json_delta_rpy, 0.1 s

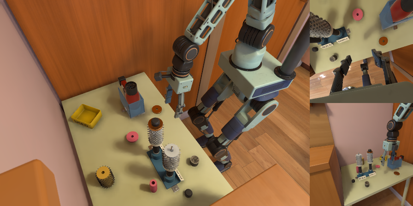R 441 101 929, 12 2 -99, 8 -100 -1, 77. Camera 687 610 1606, -20 -62 -76, -94 33 -2

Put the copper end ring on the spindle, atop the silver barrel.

{"arm": {"position": {"x": 3.5, "y": -18.4, "z": -12.4}, "rotation": {"roll": -0.2, "pitch": 1.2, "yaw": 0.7}}}
